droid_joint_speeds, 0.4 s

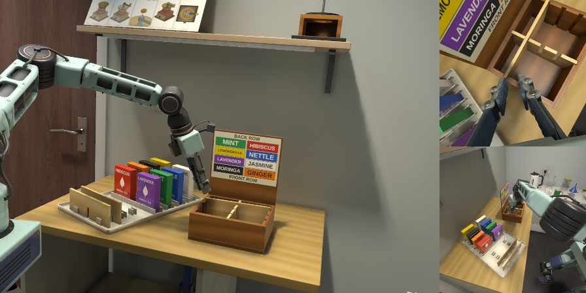R joints -10 63 -80 100 -103 -55 -28, 483 -415 138, 22 -36 -91, -87 -49 -2, 23. Torso joints 375. Base. Camera -654 -468 503, 98 1 -21, 3 -100 8

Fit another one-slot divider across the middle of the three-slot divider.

[-0.11, -0.25, 0.08, 0.27, 0.14, 0.00, -0.92, 0.83, -0.002, 0.000, 0.000, 0.000]
